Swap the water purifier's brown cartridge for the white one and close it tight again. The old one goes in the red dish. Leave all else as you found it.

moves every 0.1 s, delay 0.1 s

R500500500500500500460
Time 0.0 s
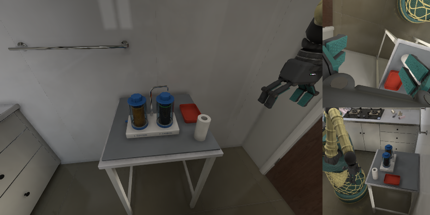C535 R607563341501600501400501491112e528459264

R497500504500502500460
R493500512500506500460e497502506
R486499523500511500500e496503511
R480499532500516500500e495505515
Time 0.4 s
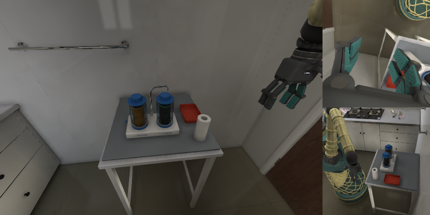C535 R604563346501600501400501500070e527460267

R474500538500520500500e500504514
R470500541500522500500e503503513
R468499541500522500500e501504514
R465500540500522500500e496506515
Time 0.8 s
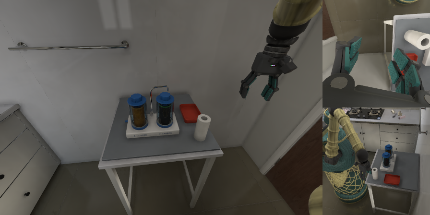C535 R591563363501600500405501531070e526462273

R462500538501523500500e498505513
R460500536501523500500e499503510
R459500532501522501500e498504509
R456501529501522501500e500503507
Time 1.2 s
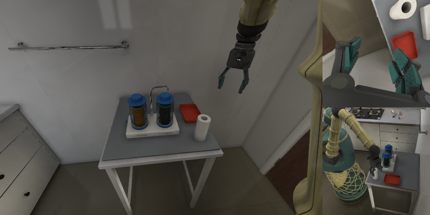C535 R574563379501600500421501561070e523464279

R453500525500523500500e503500504
R452499521500523500500e505499502
R450500518501522501500e504499500
R448501514501522501500e503499499
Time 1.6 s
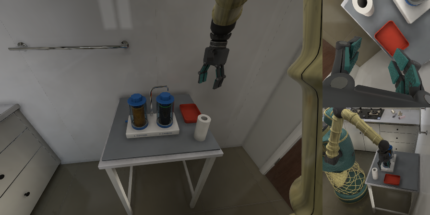C535 R553563388501600499446501584070e524464280

R447501509501523501500e503498498
R447501504500523501500e502498497
R447500500500522500500e502498495
R447500497500522500500e502498494
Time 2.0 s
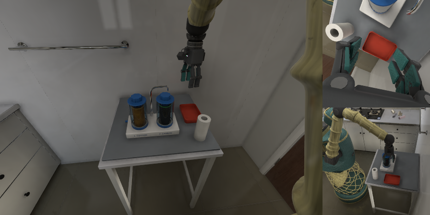C535 R530564391501600499477501597070e524464279

R447501494501523501500e502498494
R448501491501523501500e502497494
R449501488500523501500e502497494
R449501485500522501500e502498495
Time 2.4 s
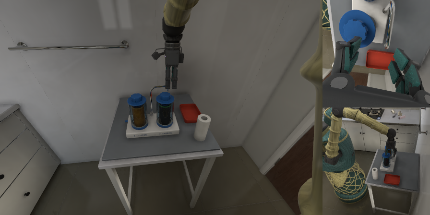C535 R507565387501600500512500599070e523463277

R449501483500522501500e502498494
R450501481500523501500e501498495
R453501480500522500500e503498497
R456501480500520500500e505498499
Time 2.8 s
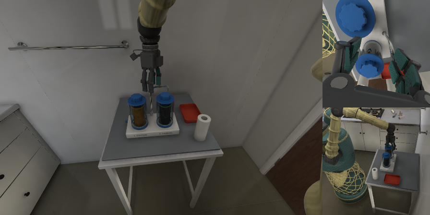C535 R486566379501600500544499590070e523463274

R464501483500517501500e501499498
R475501487500513501500e498500498
R485501492499507501500
hold
